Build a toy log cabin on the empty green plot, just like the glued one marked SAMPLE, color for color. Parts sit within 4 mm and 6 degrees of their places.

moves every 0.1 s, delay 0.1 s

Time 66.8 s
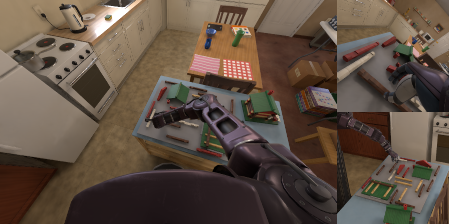C559 R491679337501600500530500596027t512520605i520558605m505559605r491534555l482533550e535592306 E498560

R499501499
R499505499
R499511499e501512492
R500515500e500517489
R501516500e498515489
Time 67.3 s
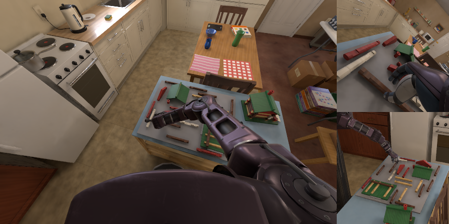C559 R490682337501600500529500596027t512520605i520558605m505559605r491534555l482533550e535594304 E498560

R499513499501499501500e497511491
R499509499e498508494
Re500504497
hold
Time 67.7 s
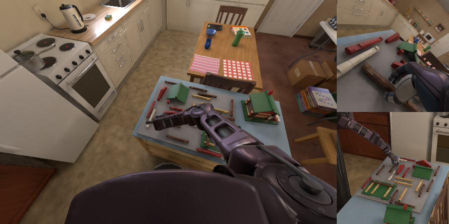C559 R490687337500600500529500596027t512520605i520558605m505559605r491534555l482533550e534599301 E498560

hold
Rt500506500i500490500m500490500
hold
Rt500506500i500495500m500494500
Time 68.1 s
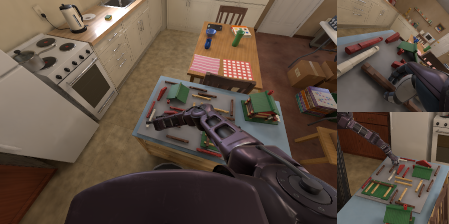C559 R491688337500600500529500596023t512521605i520556605m505557606r491534555l482533550e534600300 E498560

Rt500502499m500499499
Rt501508498i499497499m500498499r500500499
Rt501514496i499494498m500494497r500500497l501500498
Rt502516495i498492497m500493497
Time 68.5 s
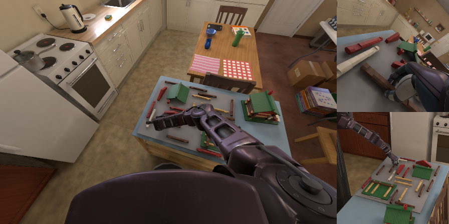C559 R491688337500600500529500596015t512524605i520552606m505552605r491534555l482533550e534600300 E498560

Rl501500498
R499495499i499491497m499492497r500500498l501500498
R499487500r500500498
R503476502500501500500t501515495r500500498l500500498
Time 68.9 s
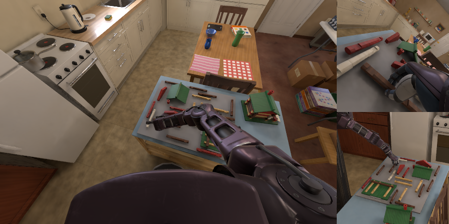C559 R491687337500600500529500596013t513526604i520551605m505551605r492534553l483533548e534599301 E498560

R509467505500503499500
R519464510500507499500i498492498m500493497r500500498l500500498
R531468517500512500500e526477513
R539476522500517500500
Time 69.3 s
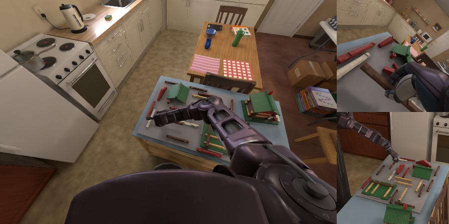C559 R495675339500600500533499594013t512525604i521551605m505551605r492534550l482533545e542593305 E498560

R542484524499519500500r500501498l500501499
R544491524499519500500e516484506
R545495525500519500500e513486505
R546497523501519499500e512491502
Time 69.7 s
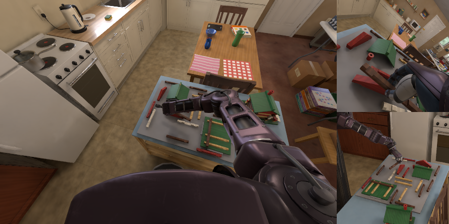C559 R511668349500600499556501583013t512525604i520551606m505551605r492535548l482534544e551586308 E498560

R546499519500520499500
R548499514500520500500
R550499507500519500500
R550499499500519500500
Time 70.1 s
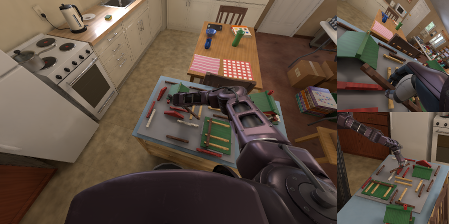C559 R531667358500600500577500564013t512525604i520551606m505551605r492535548l482534544e557584308 E498560

R549499492500519499500e522493495
R548499485500519499500e523489496
R545499479500519499500e526490493
R544499472500519500500e529491491
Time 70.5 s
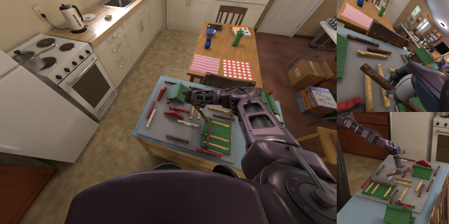C559 R552667355500600500591500542013t512525604i520551606m505551605r492535548l482534544e566582306 E498560

R541499468500519500500e528490490
R539499465500519500500e528492487
R536499463500520499500e528495484
R535500461500520499500e528496481
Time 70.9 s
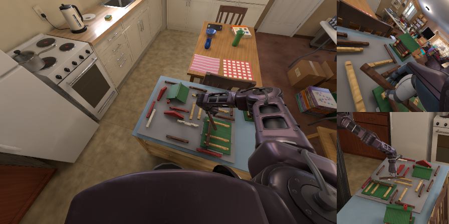C559 R569667343500600500599500515013t512525604i520551606m505551605r492535548l482534544e578578301 E498560

R535501461499519500500e527497480
R534504462499519500500e525499478
R535509461500519500500e522501479
R532515465500515500500
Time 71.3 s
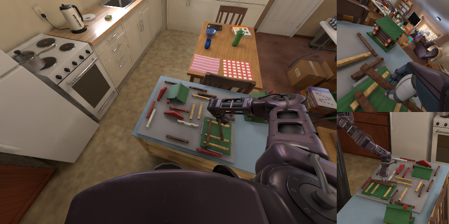C559 R584668328500600500599500487013t512525604i520551606m505551605r492535548l482534544e589577293 E498560

R526522471499510500500
R517524480499506500500
R508521490
R502514496
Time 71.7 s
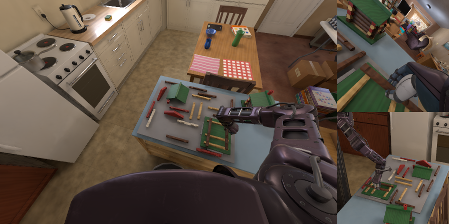C559 R595676316500600500596500471013t512525604i520551606m505551605r492535548l482534544e593580287 E498560

hold
R499501499
hold
hold
R500501500502500502500
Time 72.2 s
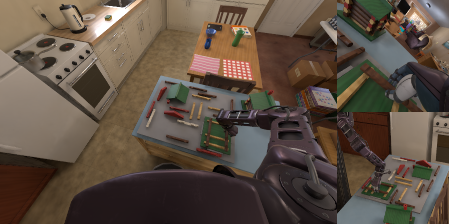C559 R596680315500600499596500471013t512525604i520551606m505551605r492535548l482534544e592583287 E498560

R500503500503501505500
R501504499503501507500
R502504499503501506500
R501504499502501504500
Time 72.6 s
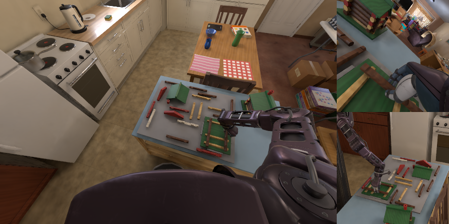C559 R597682315494600502595506470013t512525604i520551606m505551605r492535548l482534544e593582285 E498560

R499505499
R499504499
R499504500
hold
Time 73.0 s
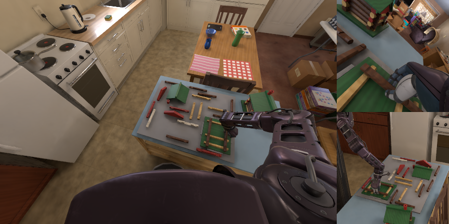C559 R597684315490599504595510469013t512525604i520551606m505551605r492535548l482534544e594583285 E498560

hold
R499499499
hold
hold
hold
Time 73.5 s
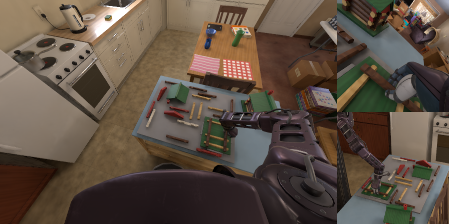C559 R597684315490599504595510469013t512525604i520551606m505551605r492535548l482534544e593584285 E498560

Rt502511497i499493498m500495498r500501500l500501499
Rt501504499i500498499m500498499l500501500
Rt500499500i500501500m500501500r500499500l500500501
Rt500497500i500503500m500503500r500499500l500499500
Rt500496500i500505500m500505500l500499500
Rt500494500i500508500m500507500r500500502l501499502
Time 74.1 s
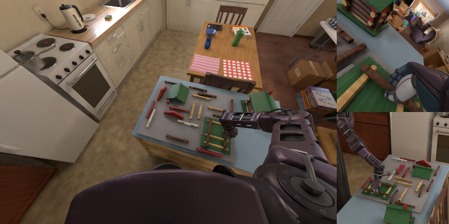C559 R597684315490599504595510469018t512522605i520553606m505553605r492534548l482534544e593584285 E498560

Rt500498500i500505500m500505500r500499505l501498503
Rm500502500l501499504
R499498499l500500503
R499491499r500500502l500500502
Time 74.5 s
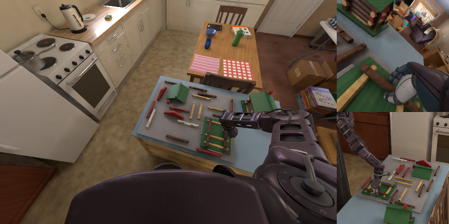C559 R597684315490599504595510469027t512519605i520559606m505559605r492533552l482532547e593584285 E498560

R497482501500499500500r500500502
R486479509500496500500l500500501
R474480516500492499500r500500501l500500501
R467487520500486499500r500500501
